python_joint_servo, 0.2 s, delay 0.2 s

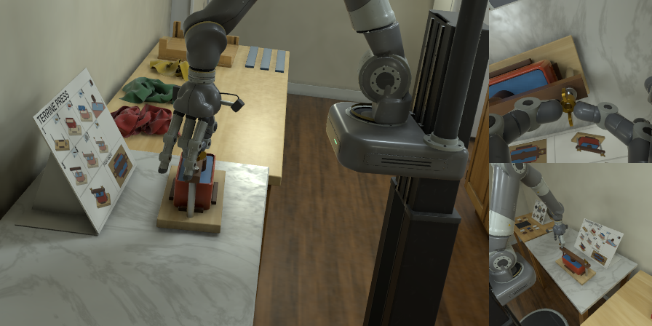R joints 9 20 26 122 -26 47 -51, 486 108 1024, -1 0 -100, 42 91 0, 12, tips 0 -21 158, 30 97 176, 0 14 160, -30 97 176. Torso joints 839. Base. Camera 500 1676 1654, -7 -92 -38, -99 4 11
arm.servo_j([0.159, 0.356, 0.460, 2.128, -0.456, 0.829, -0.896])
arm.gripper.move(0.012)
arm.move_thumb(0.000, -0.021, 0.158)
arm.move_index(0.030, 0.097, 0.176)
arm.move_middle(0.000, 0.014, 0.160)
arm.move_ring(-0.030, 0.097, 0.176)
torso.move(0.839)
base.move(0.000, 0.000, 0.000)

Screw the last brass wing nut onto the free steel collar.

arm.servo_j([0.154, 0.355, 0.456, 2.136, -0.459, 0.806, -0.880])
arm.gripper.move(0.000)
arm.move_thumb(0.000, -0.017, 0.156)
arm.move_middle(0.000, 0.008, 0.158)
arm.move_ring(-0.030, 0.096, 0.176)
